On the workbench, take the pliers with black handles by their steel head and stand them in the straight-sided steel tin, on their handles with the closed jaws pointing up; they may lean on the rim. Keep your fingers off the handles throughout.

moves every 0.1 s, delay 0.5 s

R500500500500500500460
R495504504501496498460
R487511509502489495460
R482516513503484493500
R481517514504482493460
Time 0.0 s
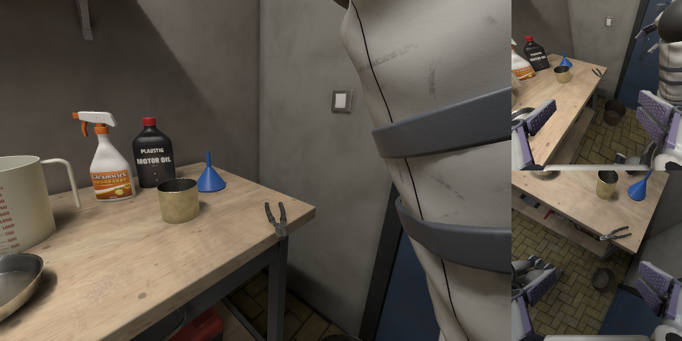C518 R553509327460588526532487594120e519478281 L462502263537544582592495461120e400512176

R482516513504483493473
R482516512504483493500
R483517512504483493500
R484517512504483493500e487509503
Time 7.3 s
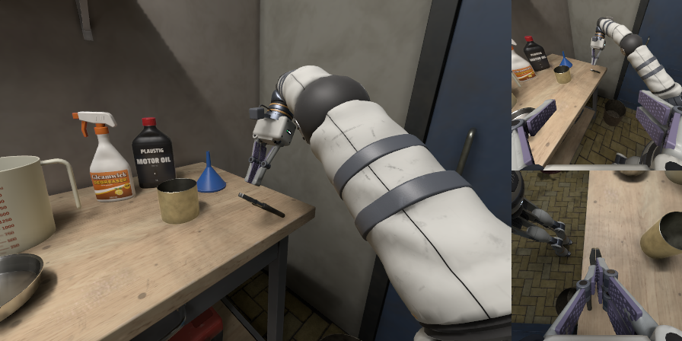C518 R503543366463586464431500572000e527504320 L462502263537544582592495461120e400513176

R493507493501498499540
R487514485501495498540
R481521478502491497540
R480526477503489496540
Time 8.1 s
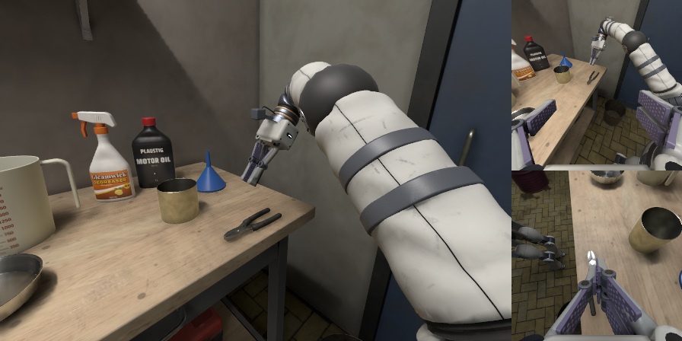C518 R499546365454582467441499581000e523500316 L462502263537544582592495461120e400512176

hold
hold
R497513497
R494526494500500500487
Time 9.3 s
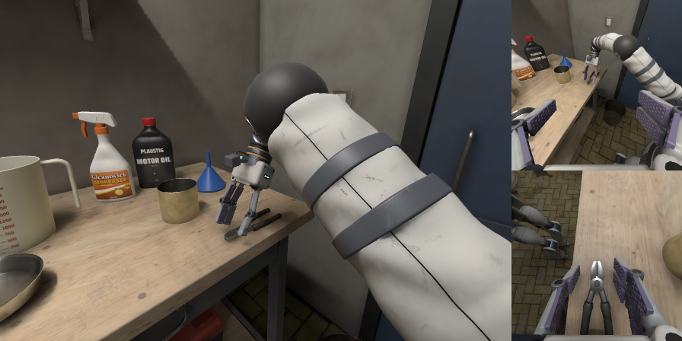C518 R490567356465586464429500570056e511503311 L462502263537544582592495461120e400513176

hold
hold
hold
hold
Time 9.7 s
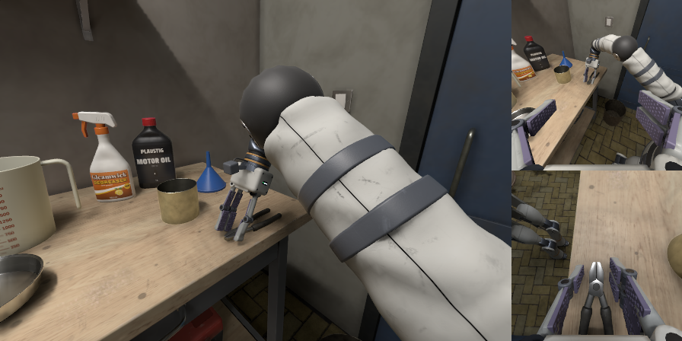C518 R490570356465587465429500570043e510503311 L462502263537544582592495461120e400513176

R501501500499501500497
hold
hold
R499489503499503499500
R499476507499507498500
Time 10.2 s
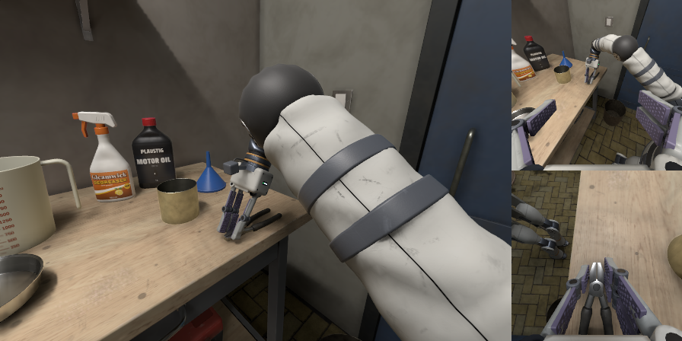C518 R490570355465587465428499570025e510503310 L462502263537544582592495461120e400513176

R498463515500512499506
R499458522500516500500
R502460527500518500500
R505467528501519500500
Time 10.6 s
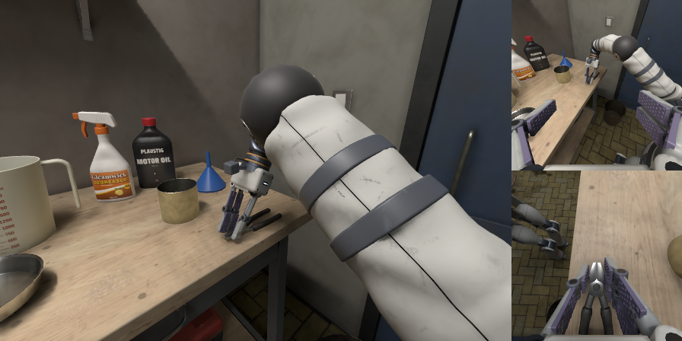C518 R490569355464586464429499570025e510503310 L462502263537544582592495461120e400513176

R508474527501520501500
R510478525501520501490
R511483523501520500500
R511486520501520500500e505498501
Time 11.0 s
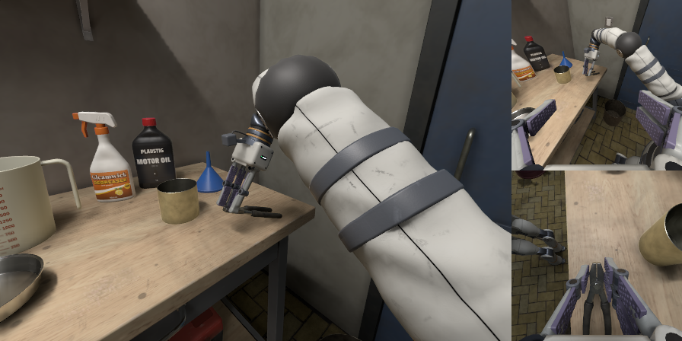C518 R489552364459587472446502584025e516501313 L462502263537544582592495461120e400513176

R510489516501519500500
R509491514501519500500
R510487510501519500500
R511481505500519499500
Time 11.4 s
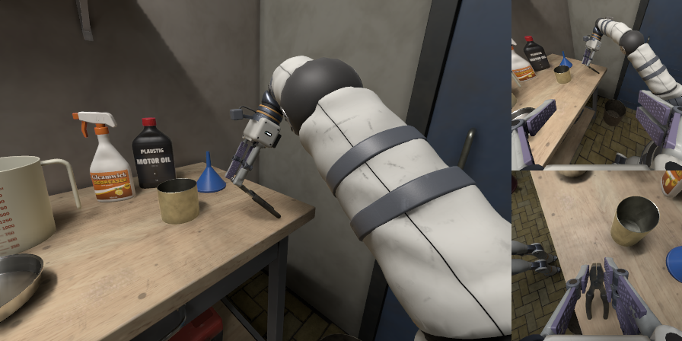C518 R493543374453587485472501596024e522500316 L462502263537544582592495461120e400513175

R508472501500518499500
R504468500500514499500
R502478500500508499500
R501492500500503500500
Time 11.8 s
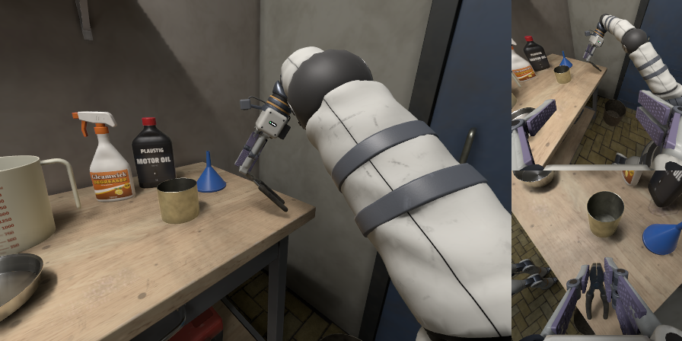C518 R498538380450586500500500600024e523497313 L462502263537544582592495461120e400512176

hold
hold
R488489501501501503500
R475478503503504507500
